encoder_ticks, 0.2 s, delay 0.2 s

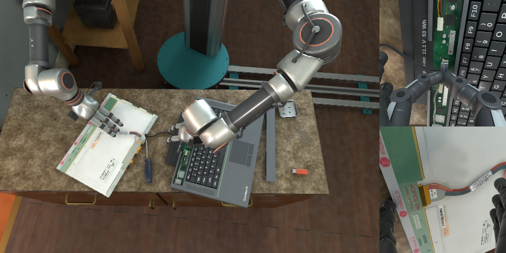R joints 79 5 -107 38 -65 62 115, 685 3 685, -1 30 -95, -2 95 30, 126, tips 0 -74 146, 23 74 147, 0 74 146, -23 74 146. L joints 92 48 -119 79 -77 58 131, 593 324 697, 4 -11 -99, -26 96 -12, 0, tips 0 7 144, 23 -78 145, 0 -6 146, -23 -77 145. Torso joints 558. Base. Camera 840 472 1568, -32 -19 -93, -50 87 -1
2949,2108,829,2478,1306,2754,3351,126,0,-74,146,23,74,147,0,74,146,-23,74,146,3094,2600,691,2947,1167,2711,3537,0,0,7,144,23,-78,145,0,-6,146,-23,-77,145,558,0,0,2048

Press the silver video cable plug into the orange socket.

2948,2108,829,2477,1306,2754,3349,126,0,-75,145,23,74,147,0,74,146,-23,74,147,3085,2596,689,2943,1160,2699,3544,0,0,-5,138,23,-77,145,0,15,134,-23,-78,145,558,0,0,2048
